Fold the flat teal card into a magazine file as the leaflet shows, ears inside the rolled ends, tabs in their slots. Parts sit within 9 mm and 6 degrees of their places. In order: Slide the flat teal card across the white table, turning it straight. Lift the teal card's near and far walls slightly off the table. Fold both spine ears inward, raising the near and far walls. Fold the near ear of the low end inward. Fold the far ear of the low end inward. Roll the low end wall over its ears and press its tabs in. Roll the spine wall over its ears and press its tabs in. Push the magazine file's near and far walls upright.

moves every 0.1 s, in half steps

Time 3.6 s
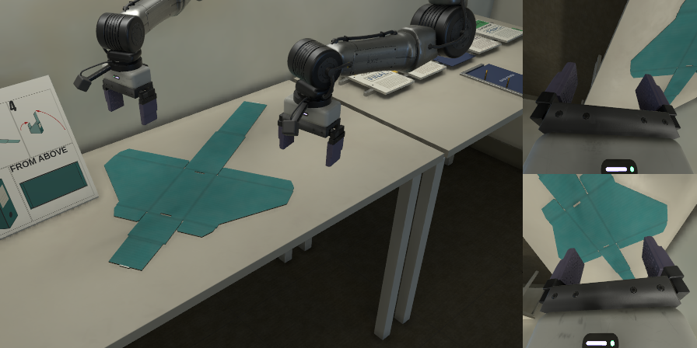C534 R431638517500600500418500557094e457582597 L525637479500600500418500557094e591591527

B528493564
B530491568
B532489572
B533487575
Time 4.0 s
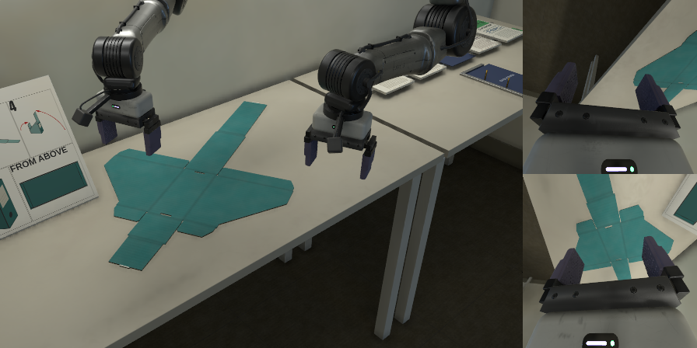C534 R436638488500600500409500541094e447582569 L537637468500600500409500541094e593591528

B535484577
B535481579
B535478581
B535475583
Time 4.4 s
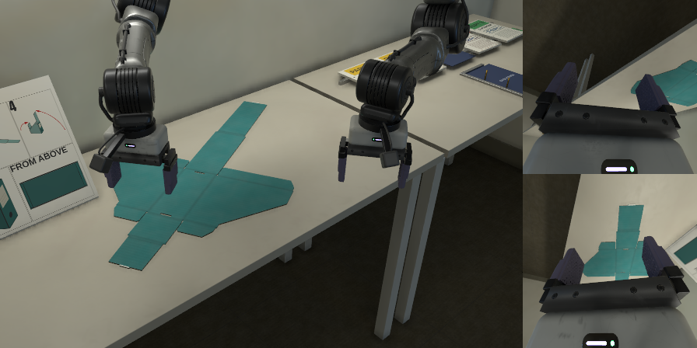C534 R451638450500600500401500514094e440582534 L552637458500600500401500514094e591591530

B533472583
B532470584
B530469583
B527467583
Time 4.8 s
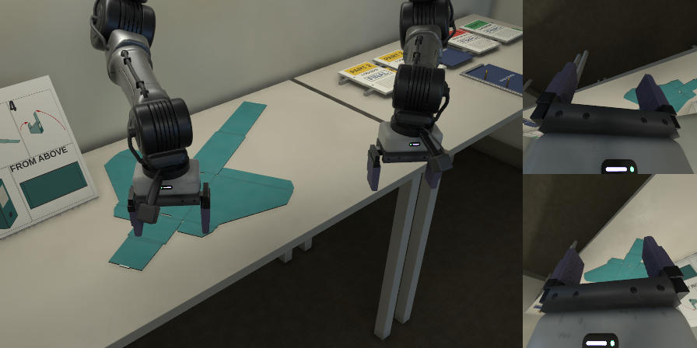C534 R469638421500600500401500488094e437582500 L565637455500600500401500488094e584591535

B524466581
B522466579
B519467577
B515468574
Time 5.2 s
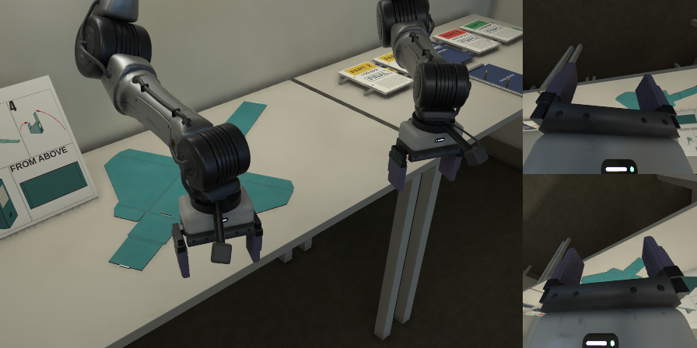C534 R489637403500600500406500465094e440582472 L574637459500600500406500465094e574591541

B512469571
B510471566
B507473562
B505475558
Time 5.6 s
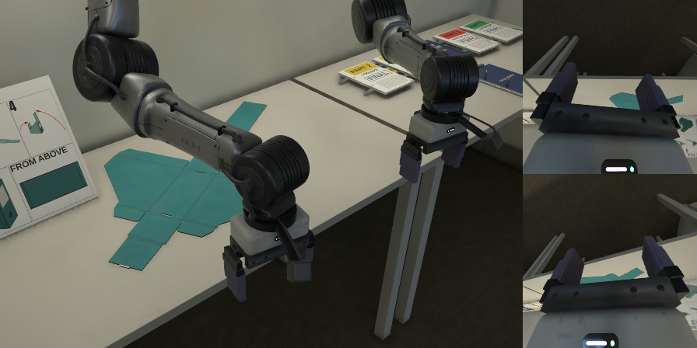C534 R507637396500600500415500447094e445582452 L579637468500600500415500447094e563591547

B504478553
B503480548
B502483542
B501486536
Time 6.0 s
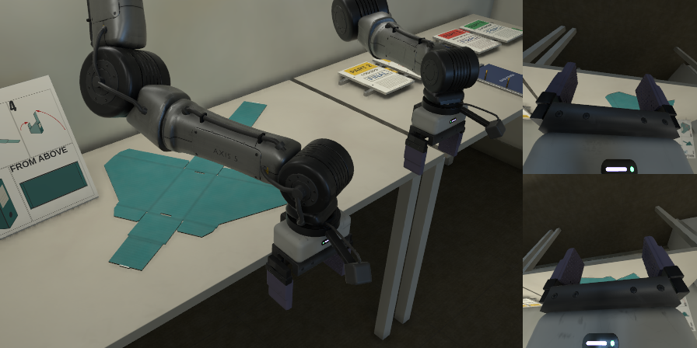C534 R520638394500600500424500435094e452582440 L581637476500600500424500435094e553591552

B500488530
B500491524
B500494518
B499496511
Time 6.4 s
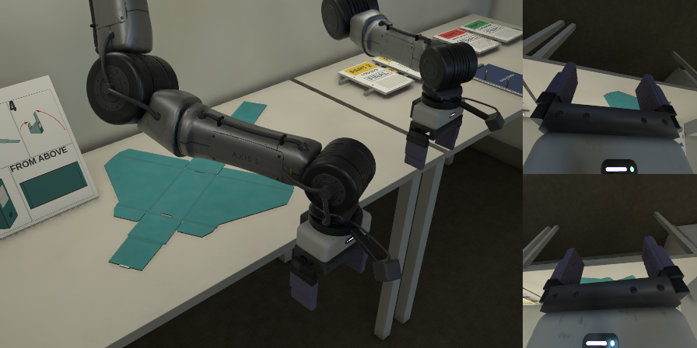C534 R527637395500600500428500430094e456582435 L582637480500600500428500430094e548591555

hold
hold
hold
hold
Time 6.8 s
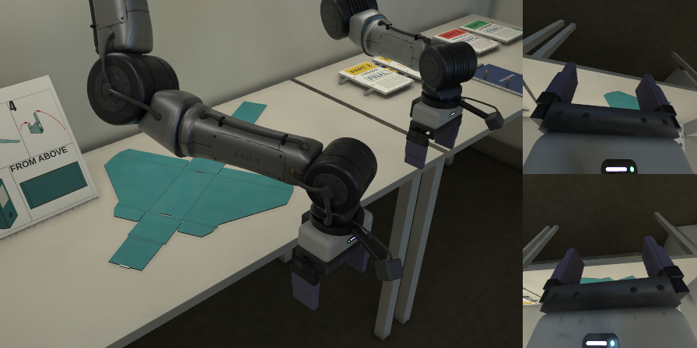C534 R527638395500600500428500430094e456582435 L582637480500600500428500430094e548591555

hold
hold
L459508518500510500466
L417518536500522500500
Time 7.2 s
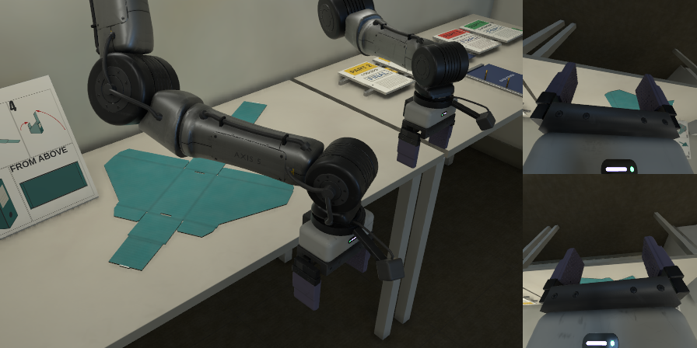C534 R527637395500600500428500430094e456582435 L579637482500600500426500432094e546592557

L399526544500526500500
L404522540500524500500
L406520540500524500500
L404522542500524500500
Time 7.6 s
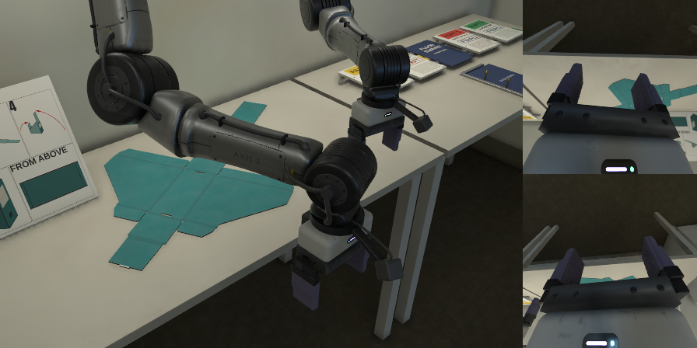C534 R527638395500600500429500430094e456582435 L554643492501600500414500450074e536593570

L403524543501524502500
L404522540501524502500
L404520540500524500500
L404520540500524500500
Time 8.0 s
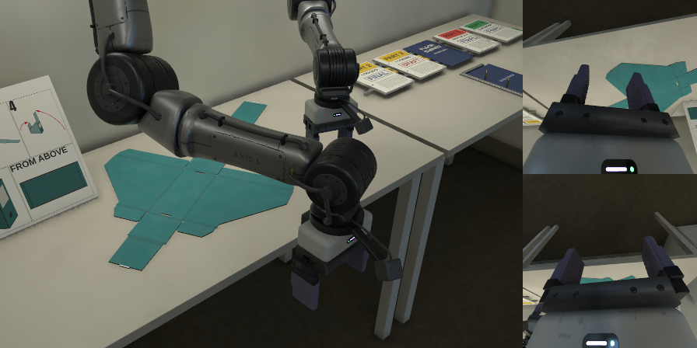C534 R526638395500600500429500430094e456582435 L535647500500600500407500464060e527591581

L404522542500524500500
L406522540500526500500
L406522540500526500500
L404522540500524500500
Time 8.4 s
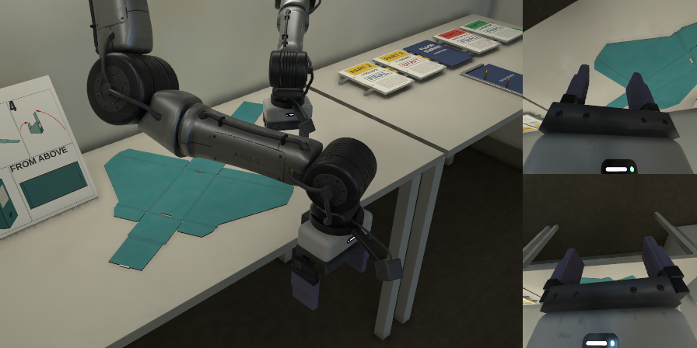C534 R526638395500600500429500430094e456582435 L514652509500600500401500483060e520589589

L404522542501524502500
L404520540501524502500
L404522540500524500500
L404522540500524500500
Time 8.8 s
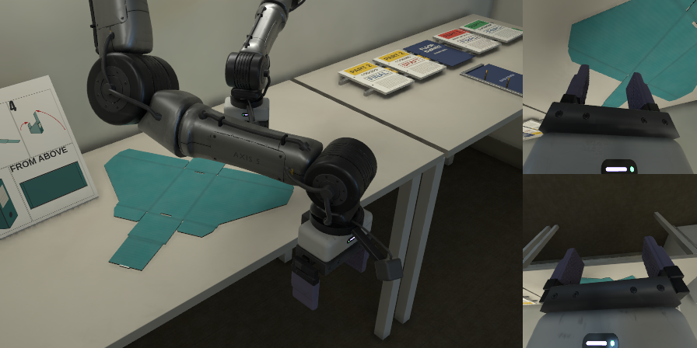C534 R526638395500600500429500430094e456582435 L490657519500600500400500504060e513586594

L404520542500524500500
L406520540500524500500e473494502
L409526538500524500500
L415532536501522502500
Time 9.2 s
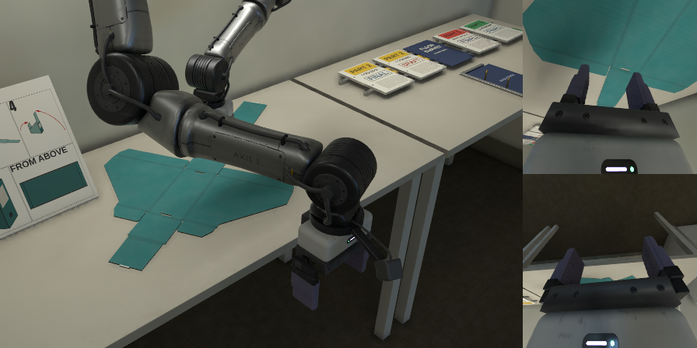C534 R526638395500600500429500430094e456582435 L470663528501600500402501522060e507585594

L424542531501518502500
L439554525500516500500
L463566514500510500500
L482574508501504502500
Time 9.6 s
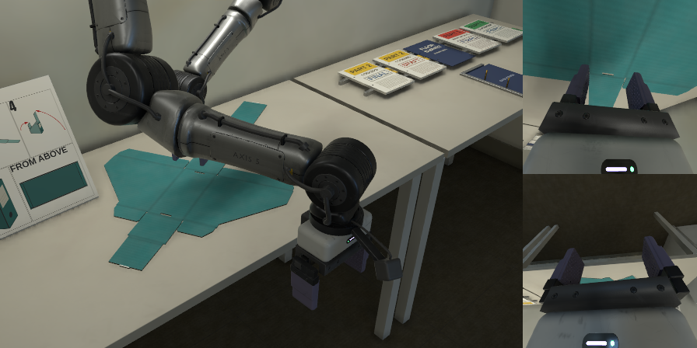C534 R526638395500600500429500430094e456582435 L458676533500600500405500532060e501585588

L495574504
L500570500
L500550500
L500530500500500500500
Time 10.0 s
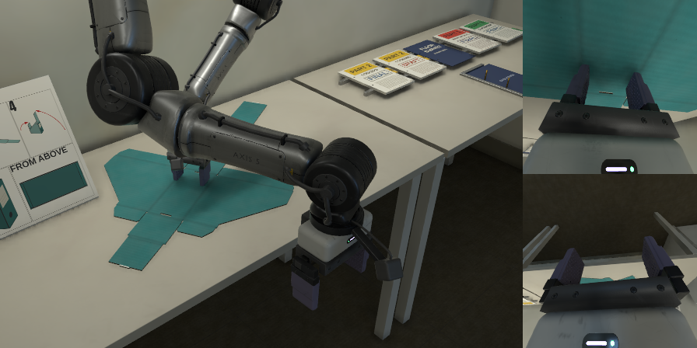C534 R526638395500600500429500430094e456582435 L458689533500600500405500532060e499587578

L501522502
L502520499
L502512499
hold
hold
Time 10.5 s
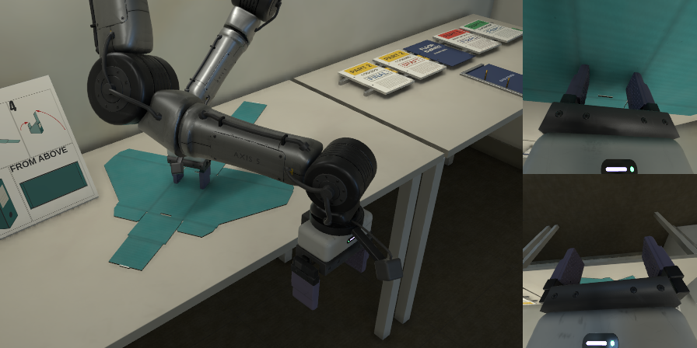C534 R527638395500600500429500430094e456582435 L458691533500600500405500532060e498587575

R504506520500484500476 L515512487500508500500
R507512542500468500500 L527512474500516500500
R511516551498464501500 L542512461500522500500
R511516547498462501500 L553512451500526500500
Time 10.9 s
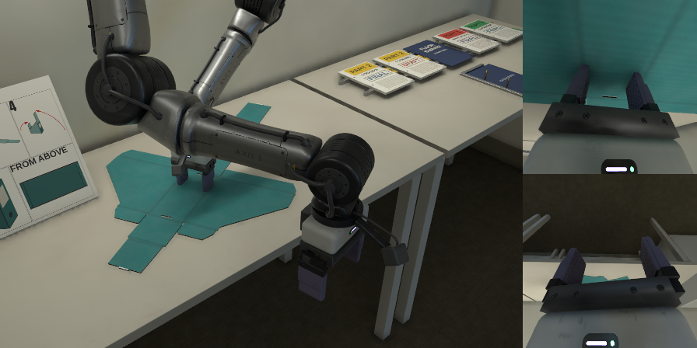C534 R528640403500600499443499418084e454583437 L461691530500600500409500541060e501589574

R513514546500462500500 L556512448500528500500
R511514547499464498500 L556512448500528500500
R511514547499464498500 L555512448500528500500e542512461
R499496490500504500500 L497500499500500500497
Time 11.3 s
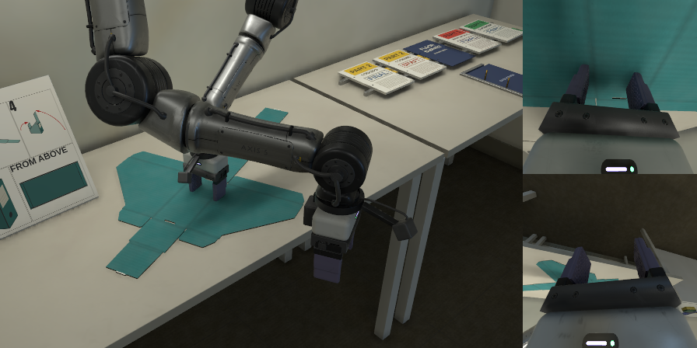C534 R530644414500600499468499405070e453585439 L468691523500600500415500552060e506590571

L497500499
R498492482500510500500
hold
hold
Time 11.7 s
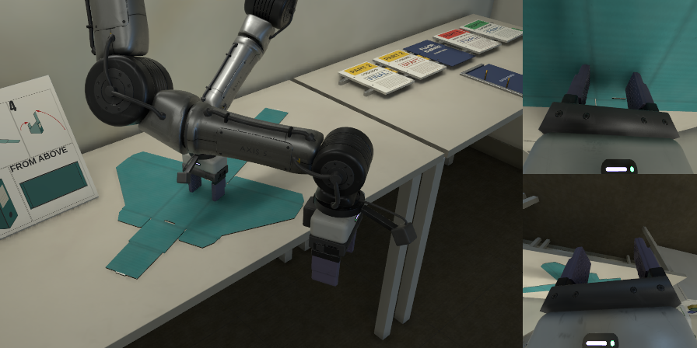C534 R529643410500600499460499408070e453584438 L468691522500600500415500552058e506590571

hold
R504508520500484500500 L500504500
R508514544500468500500 L500510500501500502500
R509518554498462501500 L505510496501504502500
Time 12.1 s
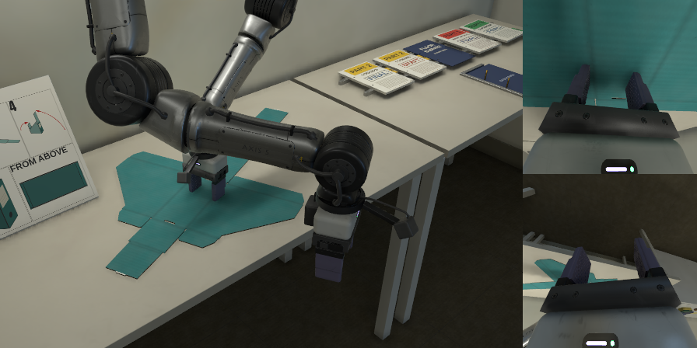C534 R530644415500600499471499404070e453585439 L468691522500600500415500552058e506590570

R508518550498462501500 L510510491500506500500
R510516549500462500500 L514510485500510500500
R512516549500462500500 L520510479500512500500
R512516549500462500500 L524510477500512500500
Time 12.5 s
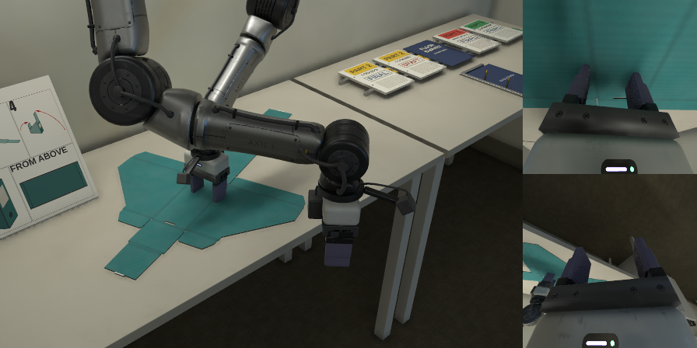C534 R532648425500600498497498400070e454586441 L469691521500600500417500556058e507591569

R511516547500462500500 L524510477500512500500
R509518547497462499500 L524510477500514500500
R510520549497462499500 L524510477500514500500
R513522551500462500500 L524510477500514500500
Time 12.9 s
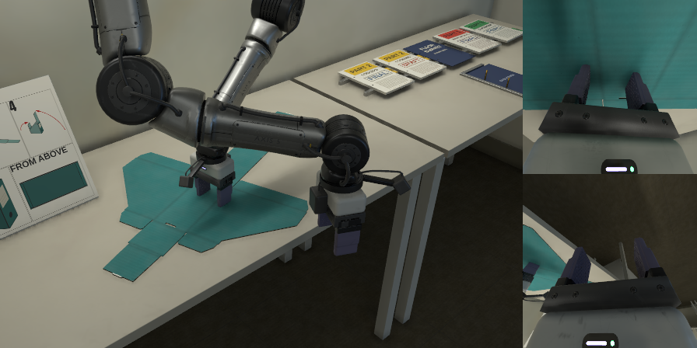C534 R534653438501600497529497404070e455586444 L473691517500600500423500564058e510592567

R513524546500462500500 L526510477500512500500
R513530546500462500500 L524510477500512500500
R509542547498464501500 L526510477500514500500
R509558541500470500500 L524510477500514500500
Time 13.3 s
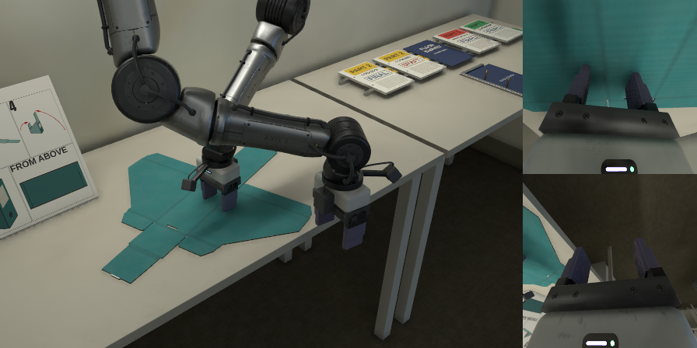C534 R536659447501600498553497415070e459587447 L476691513500600500428500569057e513592564

R506576530500476500500 L523510480500512500500
R504584513 L522510478500512500500
R503580503500496500500 L524510477500514500500
R501548497 L524510477500514500500
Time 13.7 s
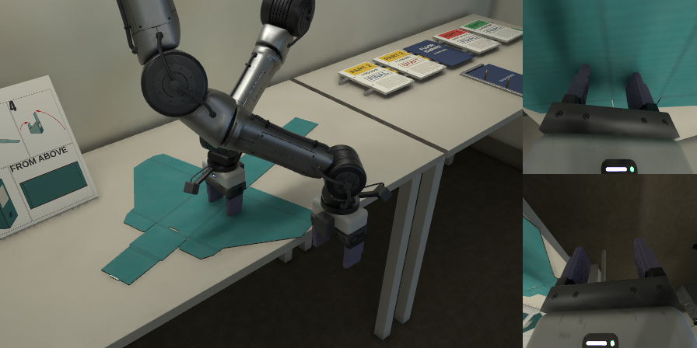C534 R537678453501600498565497424070e468587453 L480691509500600500435500576058e515593561

L522510478500512500500
R499500498 L520510479500512500500
L522510478500514500500
L521510480500512500500
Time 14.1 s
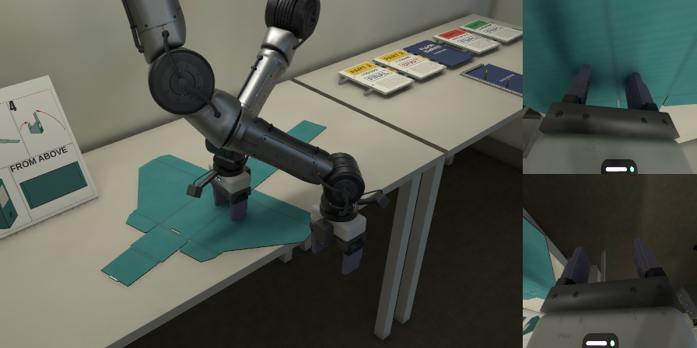C534 R537680453502600498565497424070e469587454 L484691505500600500442500582058e518593558

L518510484500510500500
hold
hold
hold
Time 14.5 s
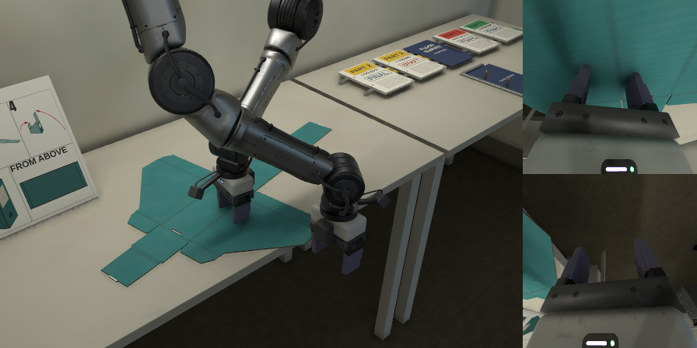C534 R537680453502600498565497424070e469587454 L485691503500600500445500584058e519593557

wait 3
R503500495
hold
R503498497
hold
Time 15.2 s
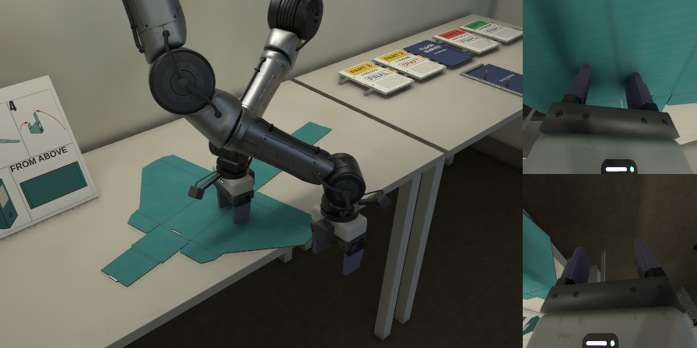C534 R538680453502600498565497424070e470587454 L485691503500600500445500584058e519593557

hold
L511510490500510500500
L517510482500518500500
L518510477500522500500
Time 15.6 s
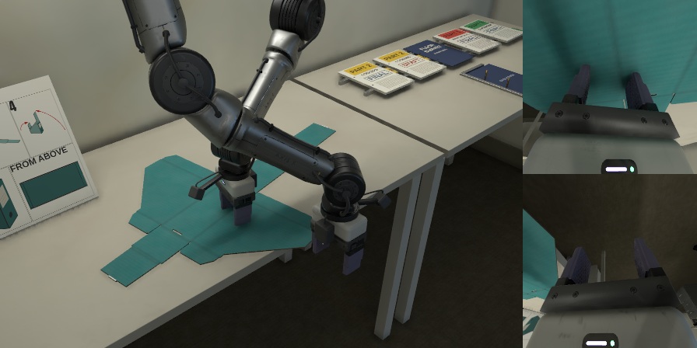C534 R538680453502600498565497424070e470587454 L487691501500600500452500588057e520593555

L515510476500524500500
L517510475500524500500
L516510478500522500500
L516510478500522500500
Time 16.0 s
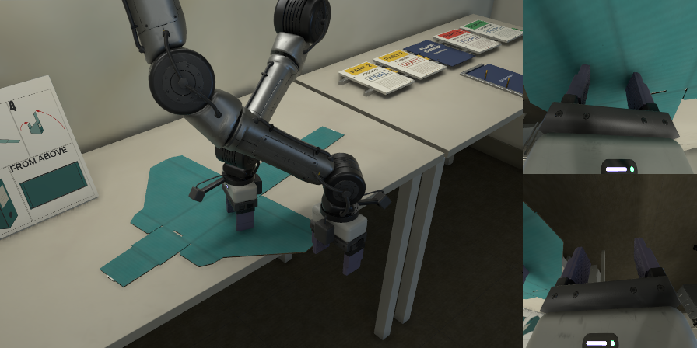C534 R538680453502600498565497424070e470587454 L489691497500600500467500594057e522593551

L516510478500524500500
L518510477500524500500
L517510475500522500500
L516510478500522500500
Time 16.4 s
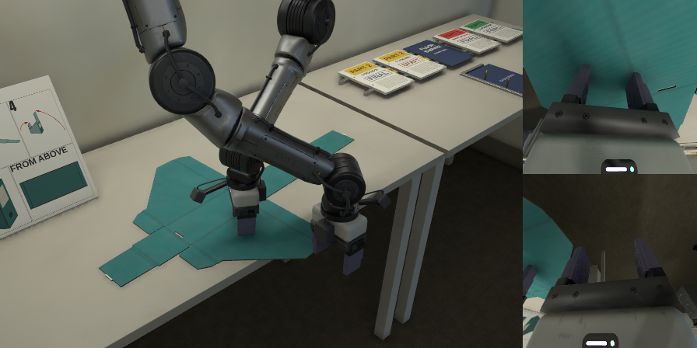C534 R538680453502600498565497424070e470587454 L492691492500600500482500598058e524592546

L516510480500522500500
R501500497 L515510482500520500500
L512510485500516500500
L510510491500510500500
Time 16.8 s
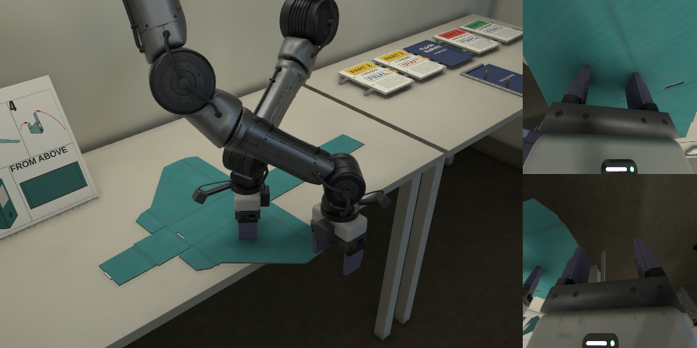C534 R538680453502600498565497424070e470587454 L493691489500600500493500600058e526592543

hold
hold
hold
R504500499 L509510495500510500512
R508500497500498500500 L511510490500516500500
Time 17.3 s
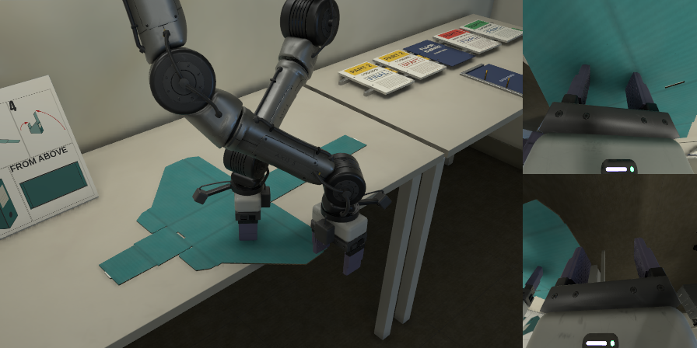C534 R538680453502600498565497424070e470587454 L494691489500600500496500600057e526592542

L511510488500520500500
R501498497500498500500 L513510487500520500500
L511510490500520500500
L512508492500518500500
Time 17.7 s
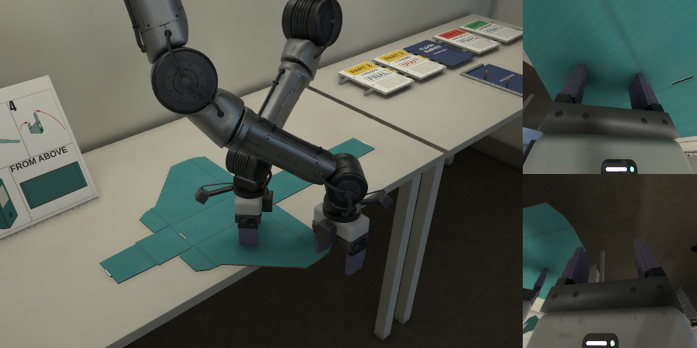C534 R538679453502600498566497425070e471587454 L495691486500600500509500600069e527591539

L509496495500512500500
L504480501
L493456511501498502500
R500502500 L483444525501494502500e532506546
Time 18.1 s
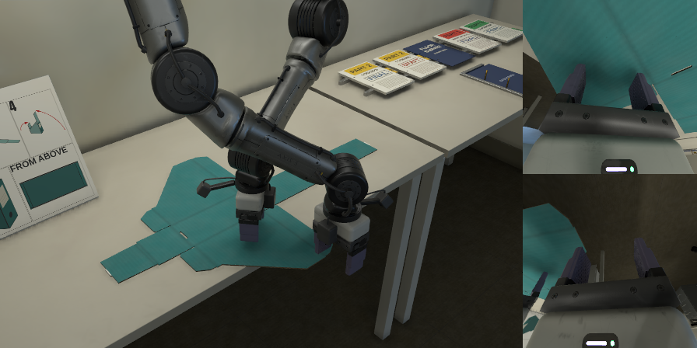C534 R539679452502600498566497425070e471587454 L496686486500600500513500599070e531592542

L466460549500486500500e511508553
L450484571502480499500
L439498583502476499500
L440500581500476500500
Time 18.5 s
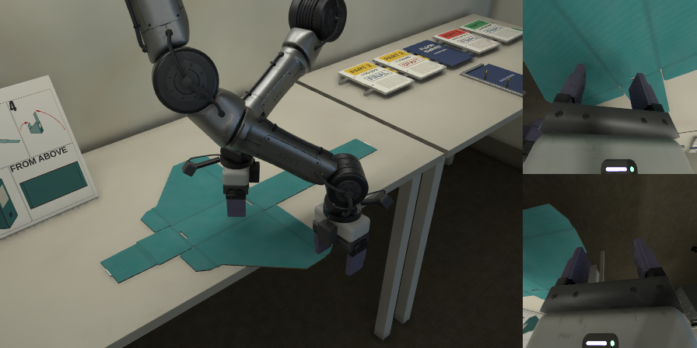C534 R539680453502600498566497425070e471587454 L486681500500600501499499600070e530594555

L445500581501476502500
L445498581501476502500
L443498582502476499500
L442500580502476499500
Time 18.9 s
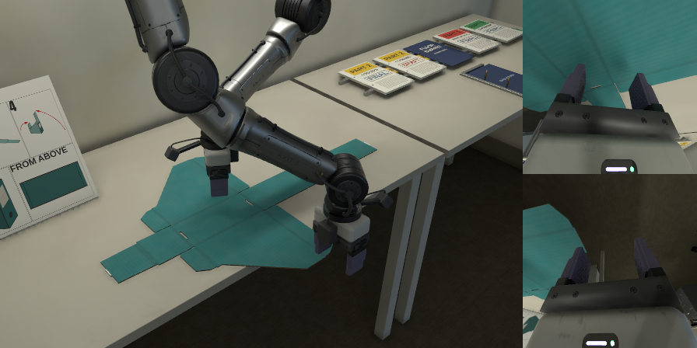C534 R539680452502600498566497425070e471586454 L474680518499600501481499598070e522593569

L442500580502476499500
L445500581500478500500
L445500581501478502500
L445500581503476501500
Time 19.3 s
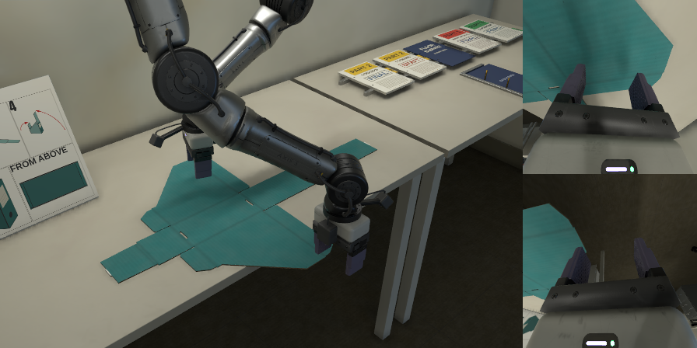C534 R539680452502600498566497425070e471586454 L461680536499600502463498593070e514590581

L442498580502476499500
L442498580500476500500
L442498580500476500500
L445500581502476499500e463480529
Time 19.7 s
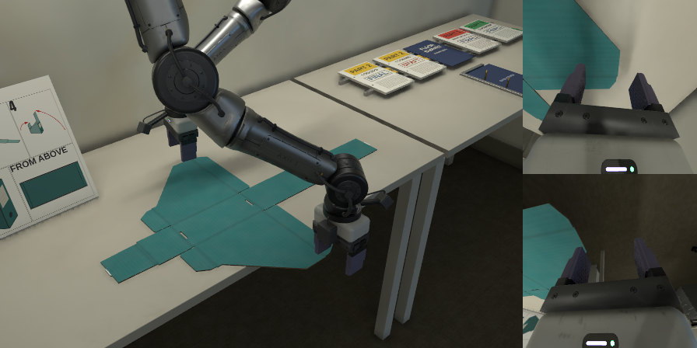C534 R539680452502600498566497425070e471586454 L449680554498600502447497585070e504585590

L445498577503478501500e465480522
L453498568501480502500e466480520
L469498546500486500500
L485500520
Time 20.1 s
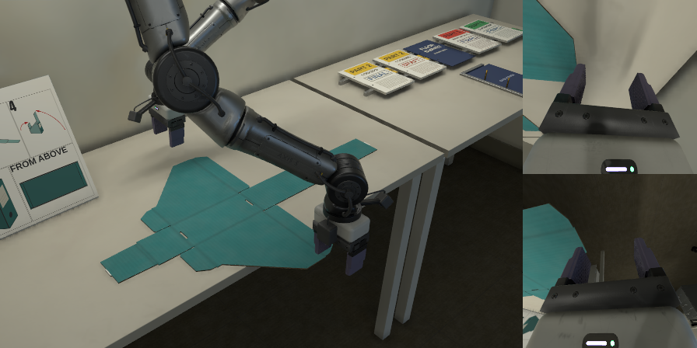C534 R539680453502600498566497425070e471586454 L439679568498600503435496576070e497582594

hold
hold
hold
hold
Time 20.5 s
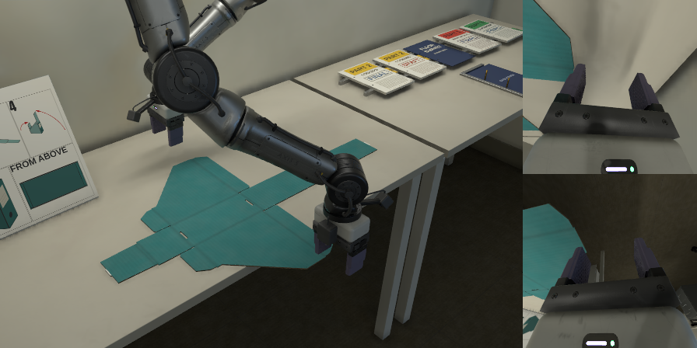C534 R539680452502600498566497425070e471586454 L438680568498600503435496576070e496581594

hold
R498500501
hold
hold
hold
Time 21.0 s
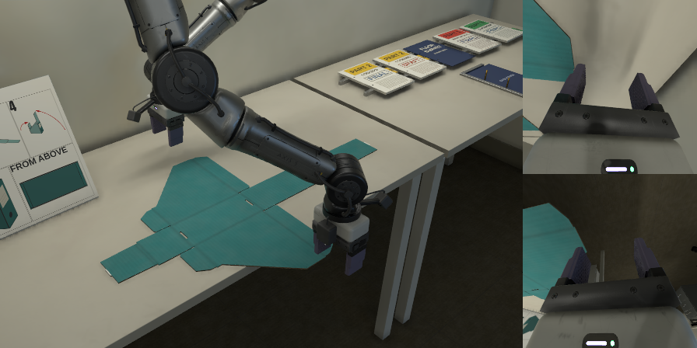C534 R538680452502600498566497425070e471586454 L438680568498600503435496576070e496581594

R503534501 L504522499
R503564501 L507542496
R501558502 L510546492
R495538504 L508540493
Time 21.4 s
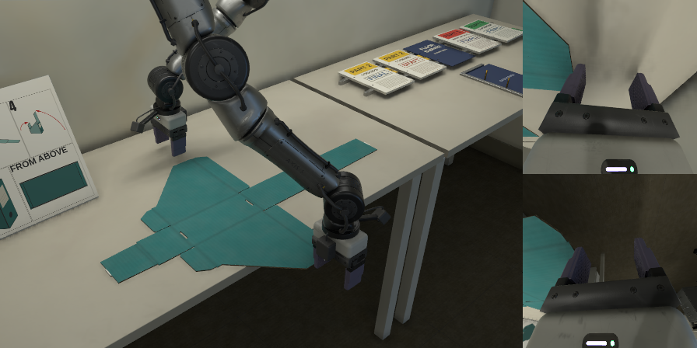C534 R539690453502600498566497425070e482584460 L440688567498600503435497576070e494583588

R490520508 L504532494
R490506509 L504522494
R490500509 L506512492
R490498508 L506504492
